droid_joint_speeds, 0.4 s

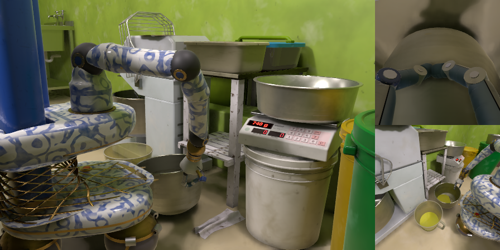R joints 64 86 32 102 -59 19 -136, 398 -113 181, 9 37 -92, -76 62 18, 3, tips 0 -13 144, 6 -5 140, -5 4 146. Torso joints 138. Camera -414 -1027 769, 64 72 -26, 75 -66 1

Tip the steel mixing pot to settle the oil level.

[-0.46, -0.72, -0.21, 0.47, -0.14, -0.16, 0.53, 0.92, 0.000, 0.000, 0.000, 0.000, 0.000, 0.000, 0.002, 0.000, -0.006, 0.000]
